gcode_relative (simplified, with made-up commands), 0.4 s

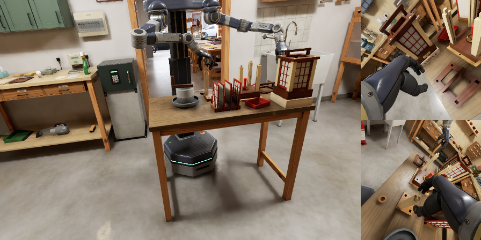R 332 7 1012, 1 3 -100, 25 97 3, 44, tips 15 17 124, 24 76 125, 6 76 125, -10 40 66, -21 39 60. L 479 512 1002, 0 0 -100, -91 41 0, 33, tips 14 -22 124, 24 -71 126, 6 -71 126, -10 -40 66, -21 -39 59. Base. Camera 1555 -679 1303, -84 32 -43, 39 92 -8

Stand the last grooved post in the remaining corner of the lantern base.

T1 G91 G1 X0.2 Y-0.1 Z-2.2 A0.0 B0.0 C0.0 S42.7
T1 M100 (thumb) 0.1 2.5 0.3
T1 M100 (index) 0.0 -2.7 0.1
T1 M100 (middle) 0.0 -1.8 0.0
T2 G91 G1 X0.3 Y0.3 Z-0.3 A0.0 B0.0 C0.0 S33.1
